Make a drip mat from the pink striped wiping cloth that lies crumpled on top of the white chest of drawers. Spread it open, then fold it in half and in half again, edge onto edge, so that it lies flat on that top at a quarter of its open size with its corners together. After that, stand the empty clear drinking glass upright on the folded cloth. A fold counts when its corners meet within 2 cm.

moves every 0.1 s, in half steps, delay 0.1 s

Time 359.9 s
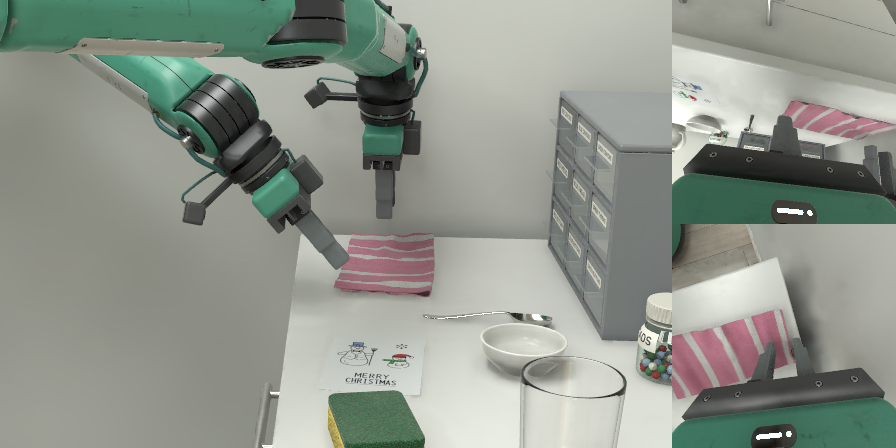C517 R521603606503598521514479597026e492527507 L510603554565576502497500600000e400529601

L532514532
L518520518
L511520511
L507520507
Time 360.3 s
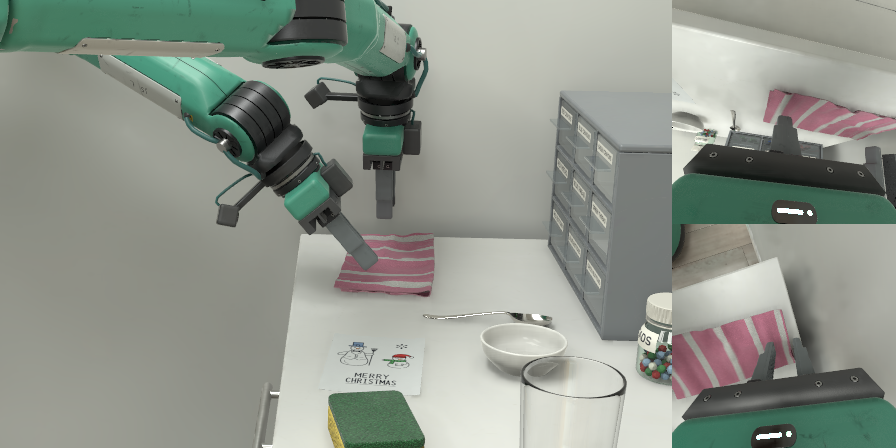C517 R521603606503598521514479597026e492527507 L517606562565576501499500600000e402531598

L503518504
L500512502
L498506500
L496504498
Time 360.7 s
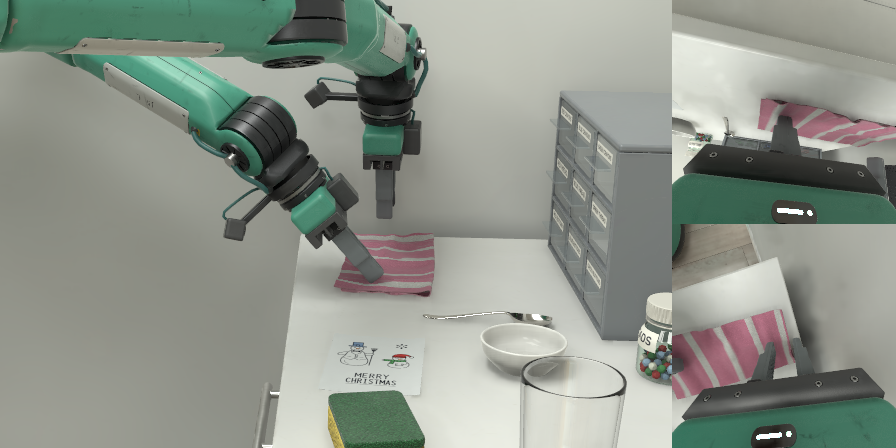C517 R521602606503598521514479597026e492527507 L519610563565576501499500600000e403534596

hold
hold
R497500496496500500495 L497502494
R495500491494498501500 L496502487
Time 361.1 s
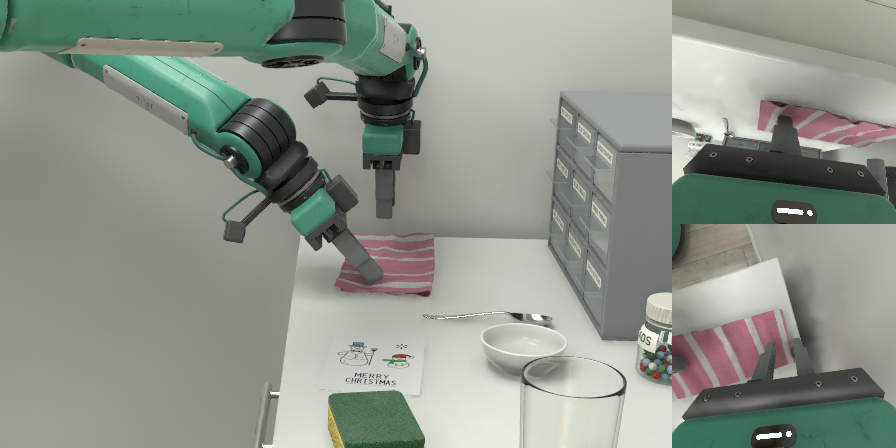C517 R521602606503598521514479597026e492527507 L519610563566575501499500600000e403534596

R494502487492498501500 L496502481
R494502481490498501500 L495502477
R492502481488496500500 L495502473
R492502481488496502500 L495502473
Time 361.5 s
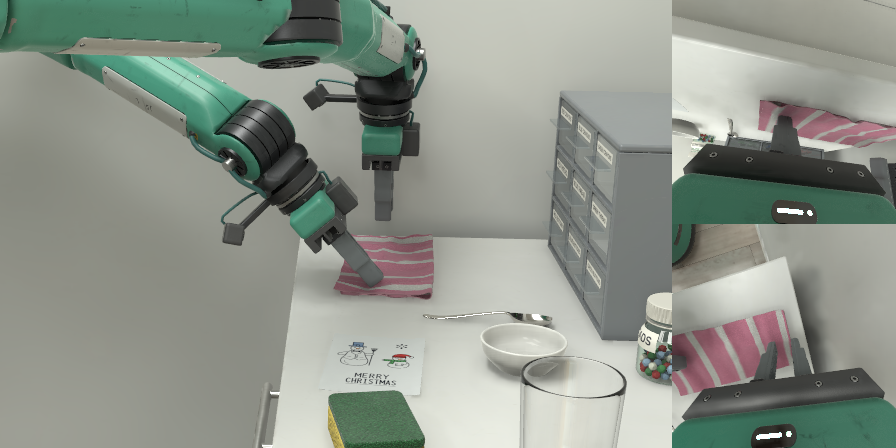C517 R520603603502599515513485598021e491527508 L519610560566575501499500600000e404534596

R492504481488496502500 L495502475
R494504481490498501500 L495502477
R492502485492498501500 L495502479
R493500489494498501500 L496502485
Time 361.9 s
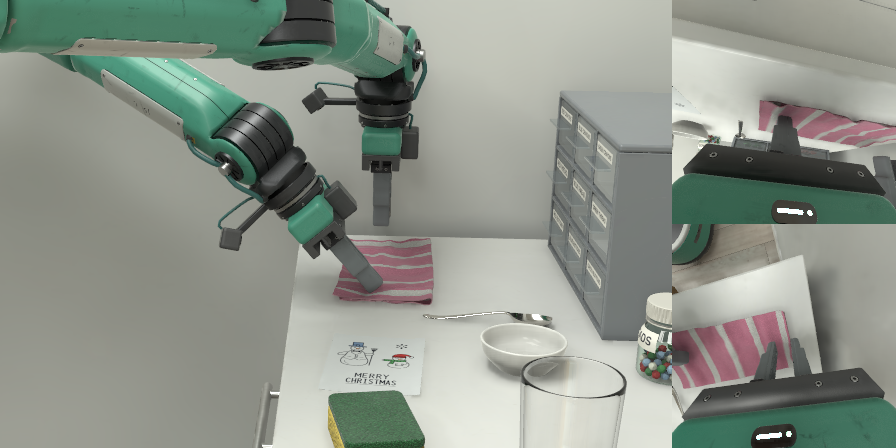C517 R519605600501600506510494599021e490528509 L518610555566575501499500600000e405535594

L495502491
hold
hold
hold
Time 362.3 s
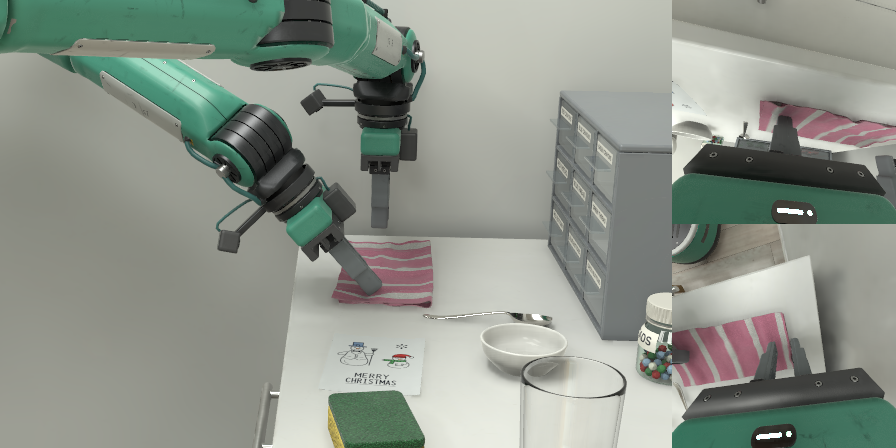C517 R519605598500600503510497599021e489528510 L518610553566575501499500600000e405535594

hold
hold
R498498498
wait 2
R496504500
R494510499498498500500
R494518499
R494522499496498500500
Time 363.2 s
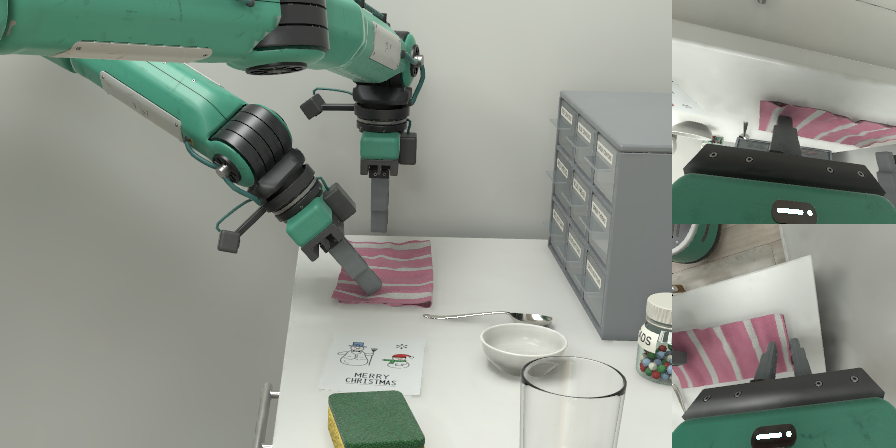C517 R518607599500600503509497600021e488529511 L518610553566575501499500600000e405535594

R496520500
R494516499
R496514498
R496512498
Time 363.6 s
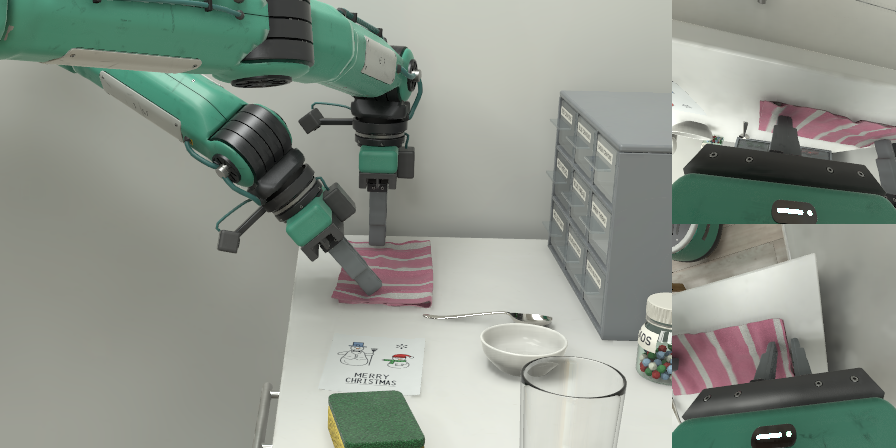C517 R518612599500600501508499600021e485533514 L518610553566575501499500600000e405535594

R498506498
R498502498
hold
hold
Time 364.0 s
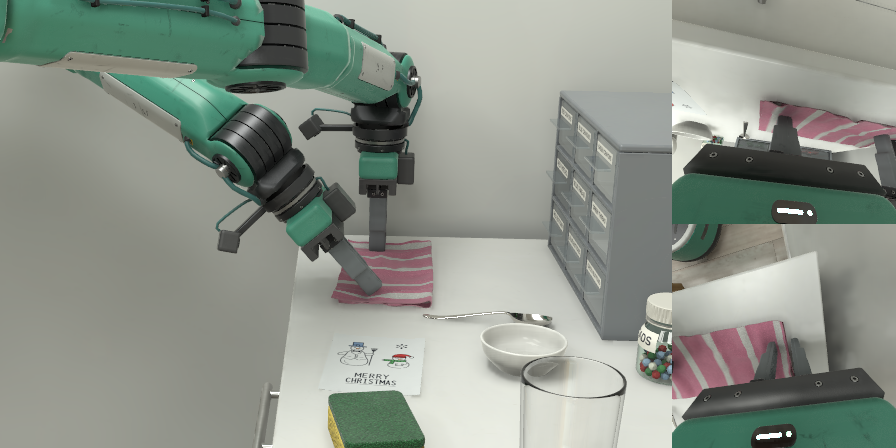C517 R518613599500600501508499600022e484534515 L518610553566575501499500600000e405535594

R497502494500500500479
hold
R497502492
R497504492
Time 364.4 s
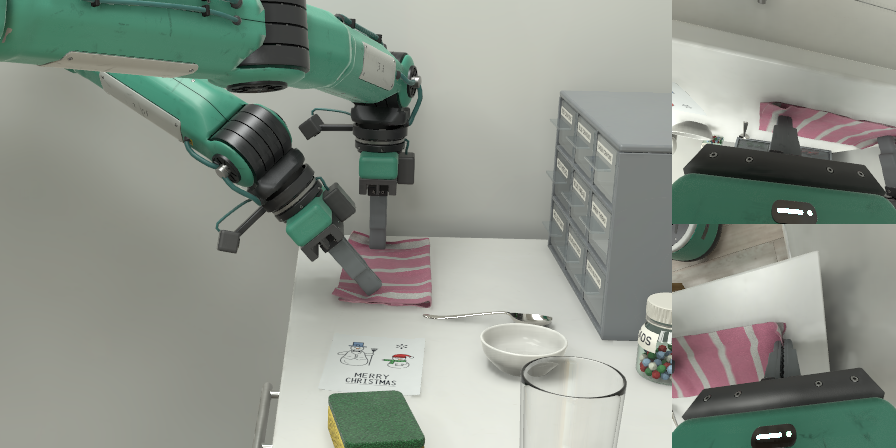C517 R518613599500600501508499600002e484534514 L518610553566575501499500600000e405535593

R497502492498500500500e493500507
R497502492
R497502494
R497502494
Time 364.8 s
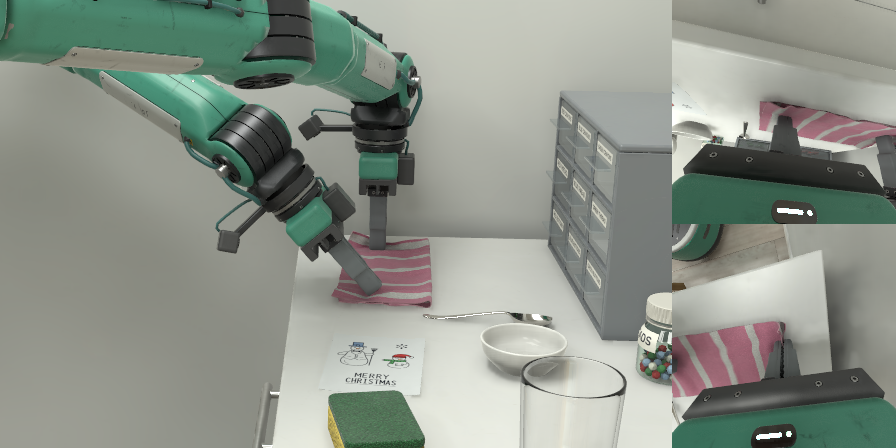C517 R518613598500600500508500600002e485533513 L518610553566575501499500600000e405535594

R497500494
hold
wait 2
R496496498 L496498498
R497494496 L496494498
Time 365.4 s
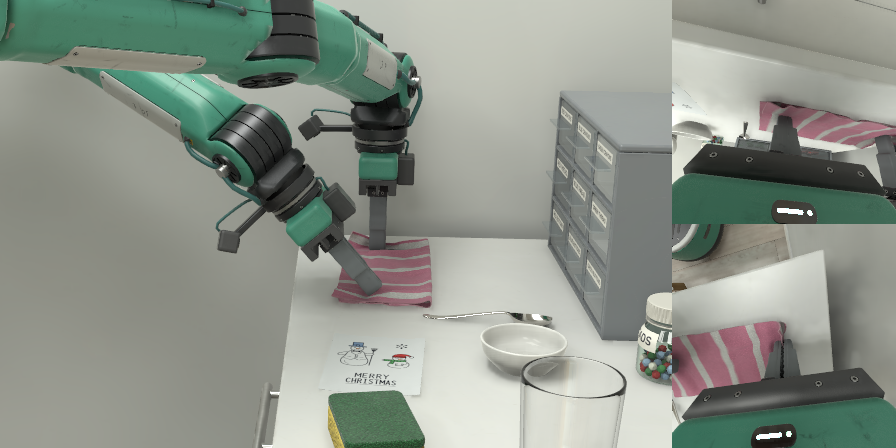C517 R518613597500600500508500600002e486532513 L518610553566575501499500600000e405535594

R497488496 L494486497
R497484496 L491480495
R497480496 L479474487
R495478493 L468470480500498500500
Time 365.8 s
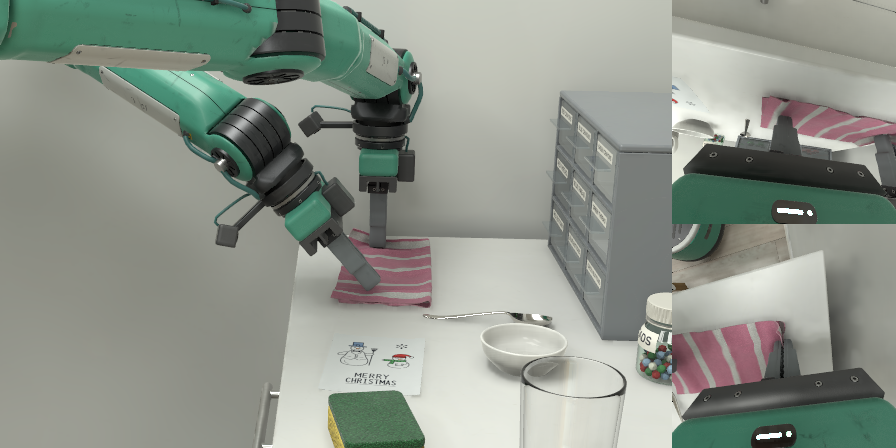C517 R518612597500600500508500600002e487531512 L517608553566575501499500600000e405534594

R497476492 L459470473
R497476492 L456474466500498500500
R495480491498500500500 L454484462500498500500
R495484491 L453492458
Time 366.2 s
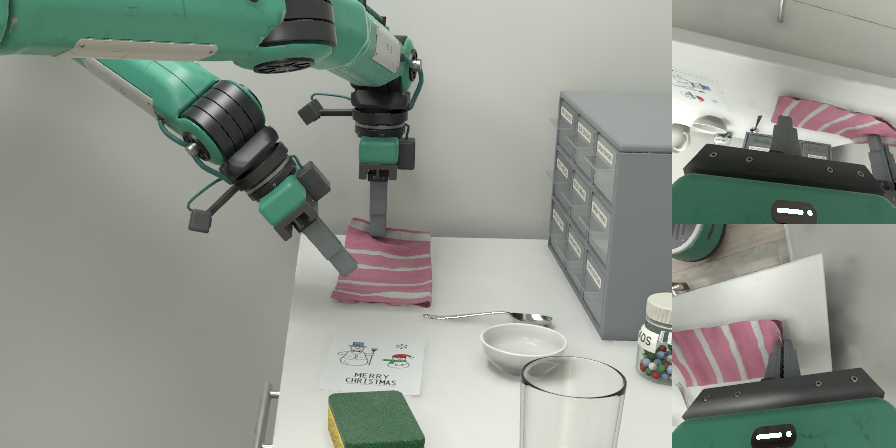C517 R518607596500600500508500600002e490528509 L510603547566575502497500600000e402530598

R497486490 L451498456500498500500
R497484490 L451498456
R497484490 L451500454
R497484492 L451498454
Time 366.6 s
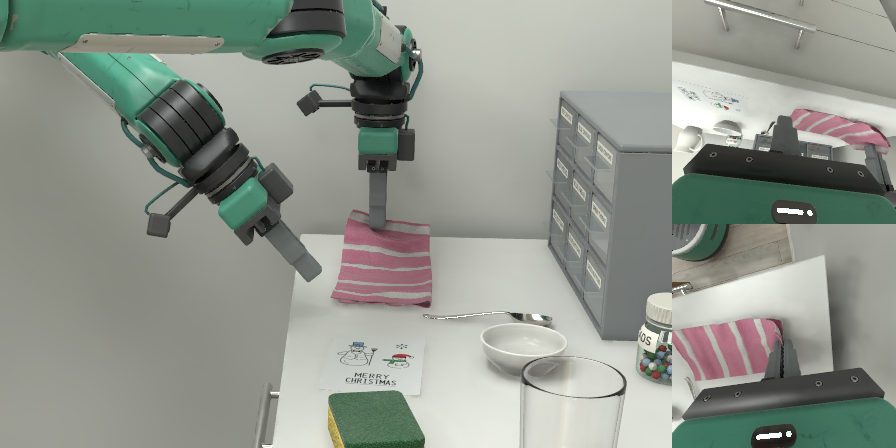C517 R517604594500600499508501600002e492526507 L499602538566575503496500600000e401531599

R497484492 L451498454
R497484490 L453500456500498500500
R497488492 L464500465
R497492496 L477498477
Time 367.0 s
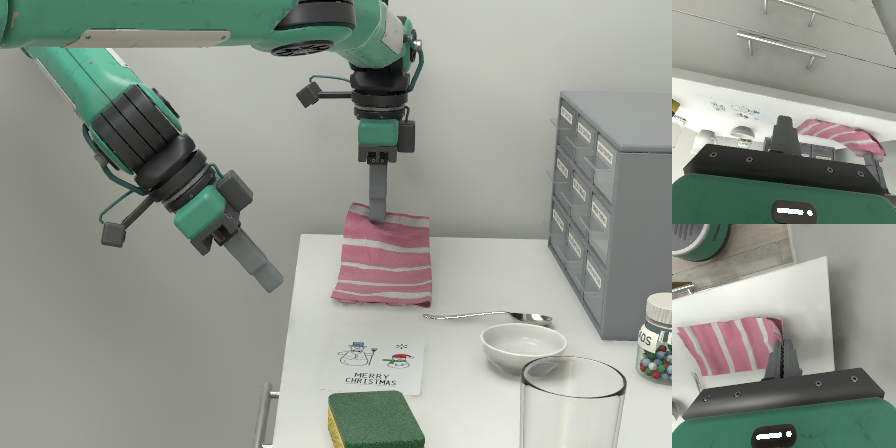C517 R517601593500600500508500600002e494523505 L490602529566575503495500600000e401533598

R496494498 L487498490
hold
hold
L498498500
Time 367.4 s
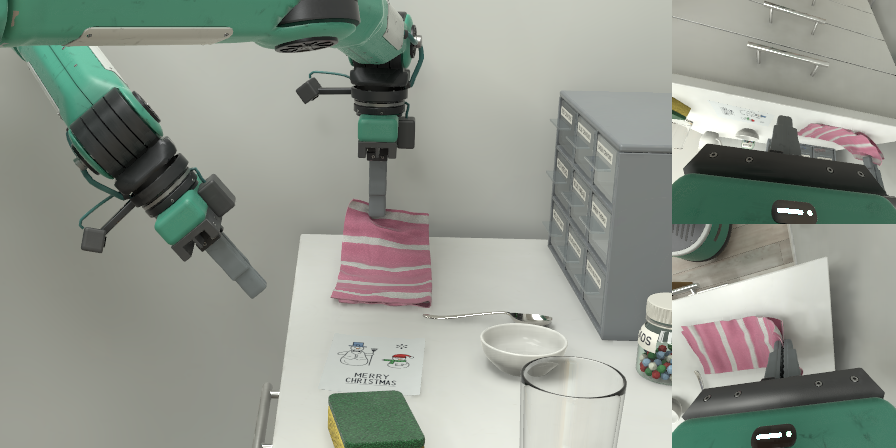C517 R517600592500600499508501600002e495523504 L486602526566575503495500600000e402533598

R497498496
R497492490
R496484483e507484489
R495476473
R496470467
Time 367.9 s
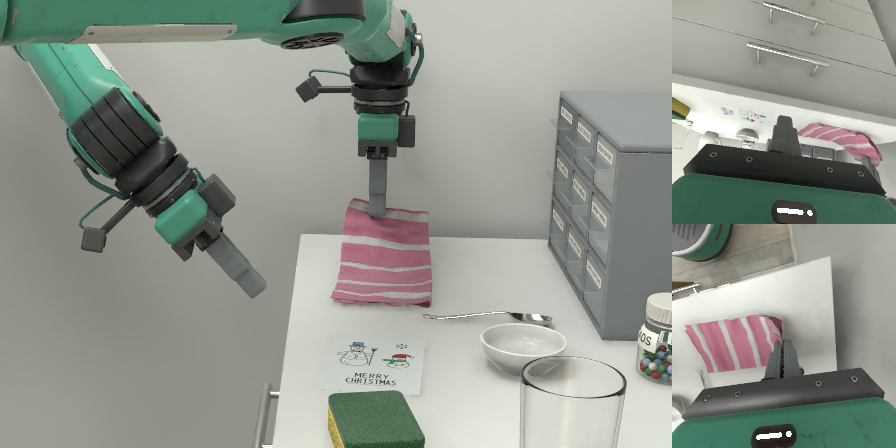C517 R517599590500600499508501600002e497521502 L487602526566575503495500600000e402533598

R497470461
R495472459502500502500
R493478459504502500500
R493484457508502499500
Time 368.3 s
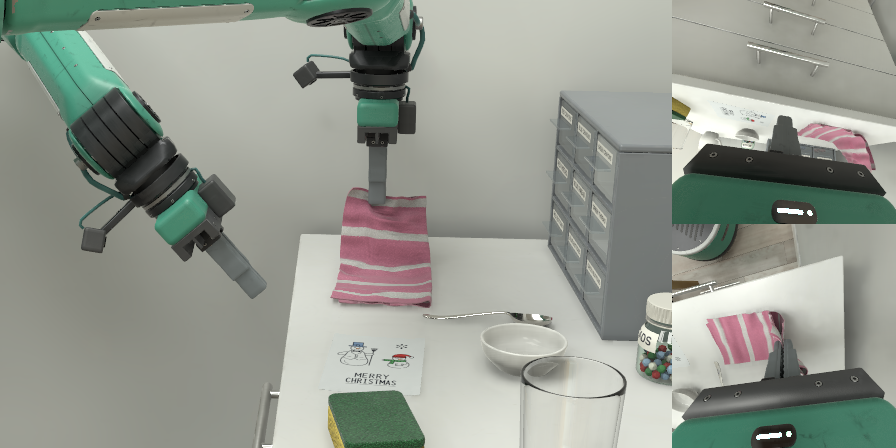C517 R517593583500600500508500600002e503515492 L486602526566575503495500600000e402533598

R493488457510502499500
R494494455510502501500
R493500457512502500500
R493504457512502500500e519498442
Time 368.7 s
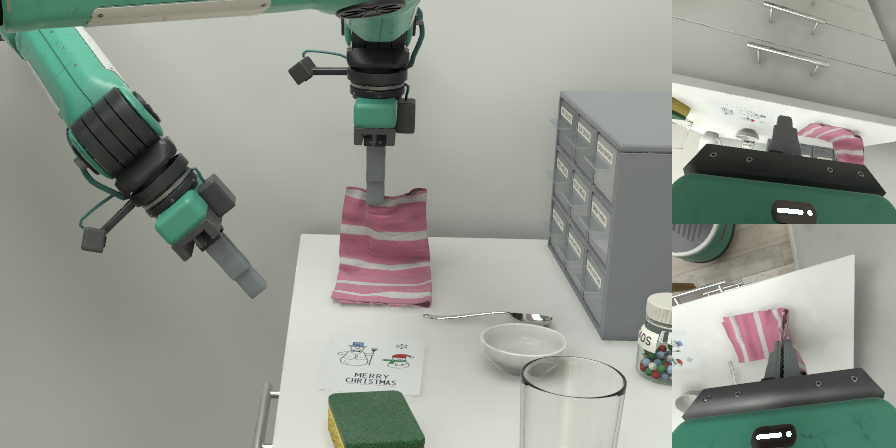C517 R516591573501600507509493599002e509512479 L487602525566575503495500600000e402533598

R493510457514502500500e517500442
R493514459516500498500
R493518459516500498500
R495516463514502500500
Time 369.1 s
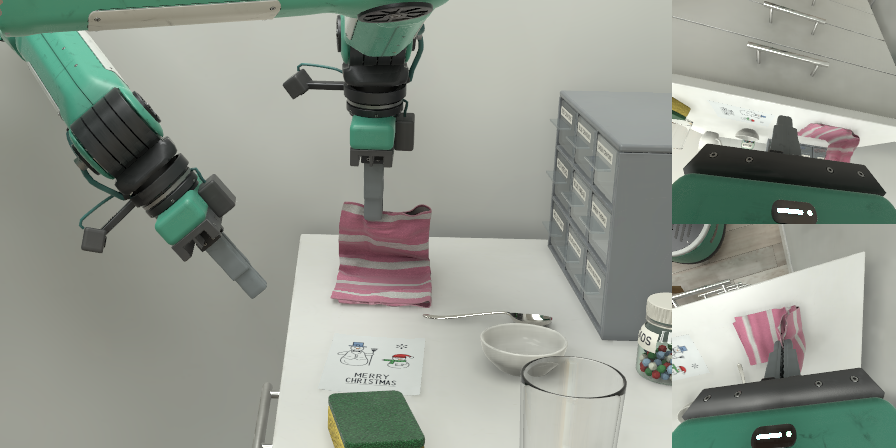C517 R515593564502598518510482598002e513512464 L487602526566575503495500600000e402533598

R494514471510502499500
R494508483508500499500
R495502493
hold
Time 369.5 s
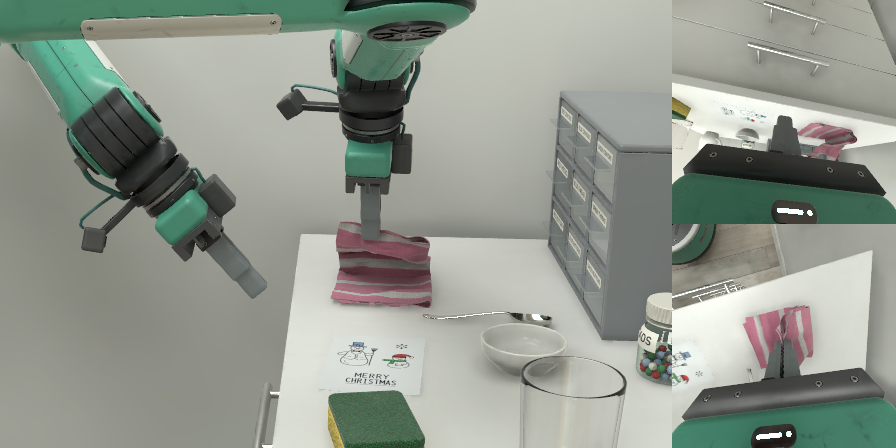C517 R514596558503596527511473596002e515514455 L487602525566575503495500600000e402533598

hold
hold
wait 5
R499504496504500499500
R497510492508500499500
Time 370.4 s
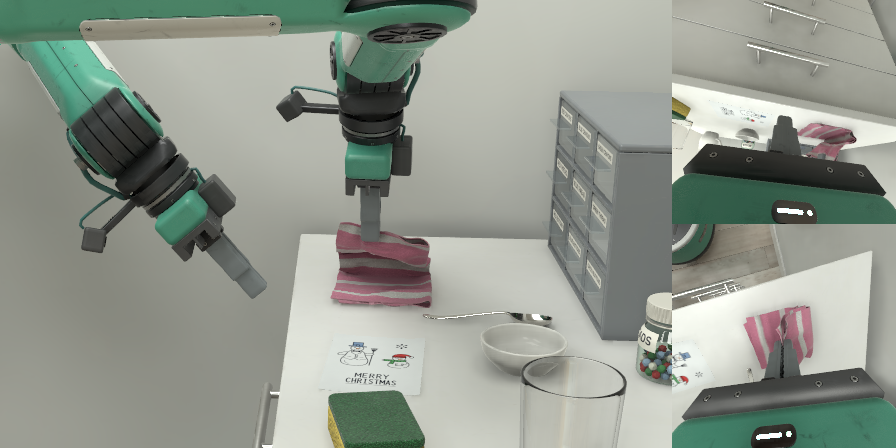C517 R514596558503596527511473596002e515514454 L487602525566575503495500600000e402533598

R496518483510500499500
R497524479512500498500
R497528479514500498500
R496526481516500498500
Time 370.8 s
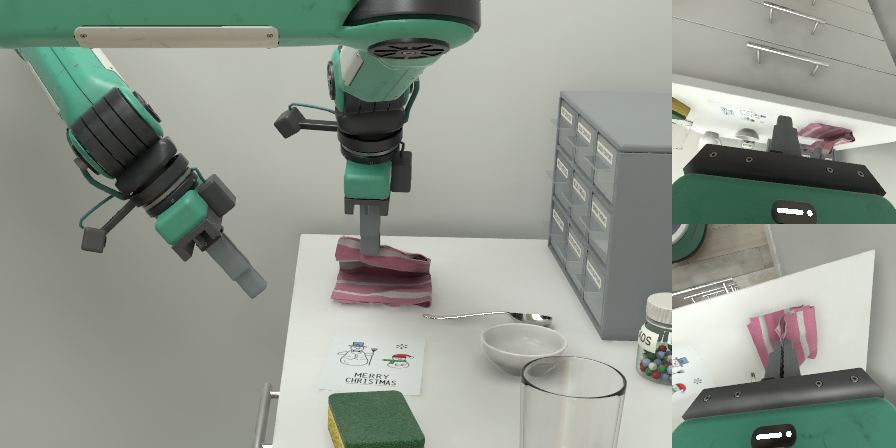C517 R514600555504594534510466593002e515517448 L487602525566575503495500600000e402533598

R496524485512500500500e501512478
R496522487508500499500e500510488
R497520492508500499500
R497520492508500499500
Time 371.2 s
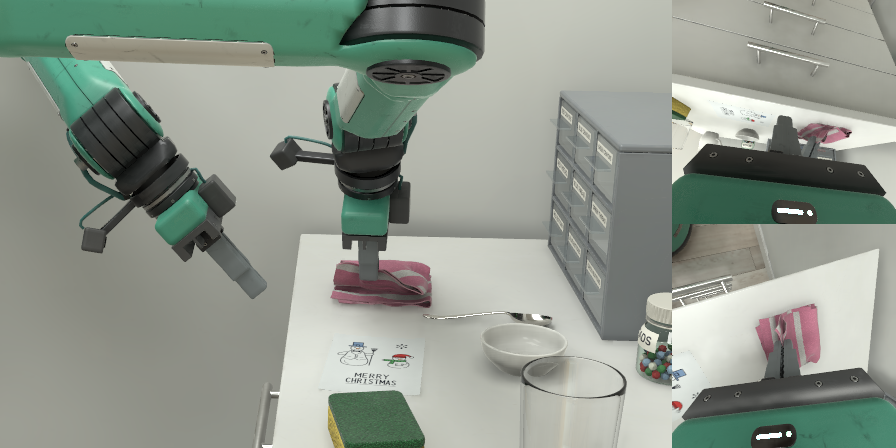C517 R514606552504591542510458590002e516520442 L487602525566575503495500600000e402533598

R497516494506500499500
R498508498
R498504500
hold
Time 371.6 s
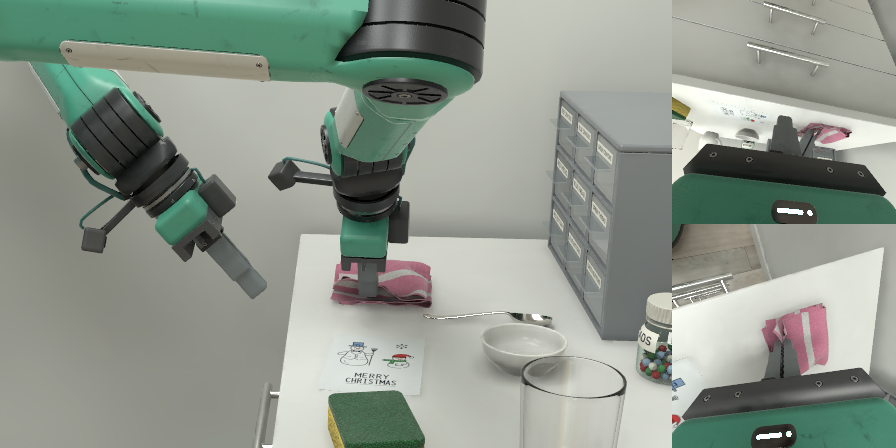C517 R514609550505589546510454588002e515522440 L487602525566575503495500600000e402533598

R496498500
hold
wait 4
R498500500
R498502498
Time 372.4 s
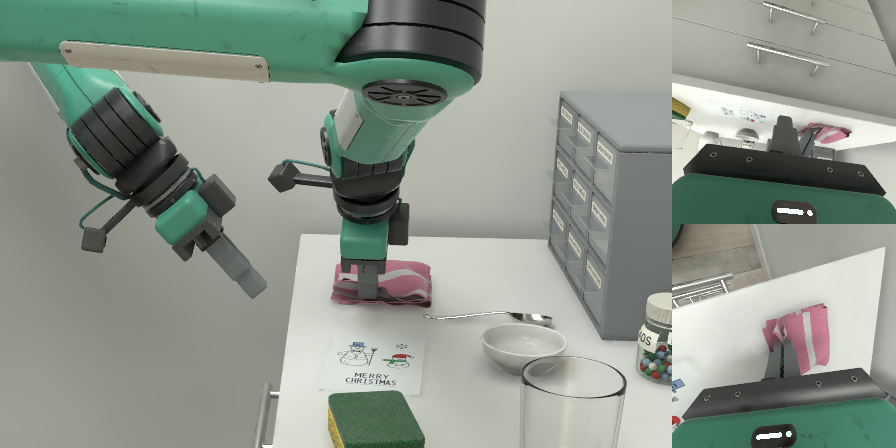C517 R514610550505589546510454588002e515523440 L487602526566575503495500600000e402533598

hold
hold
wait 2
R496500500500500500516
R496498500
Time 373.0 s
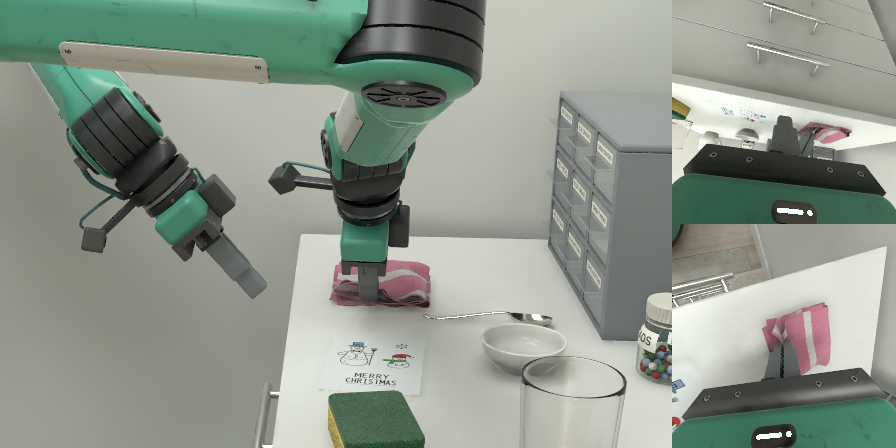C517 R514610550505589546510454588002e515523440 L487602526566575503495500600000e402533598

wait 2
R498502498
hold
R498500498
R498498498
R499496496
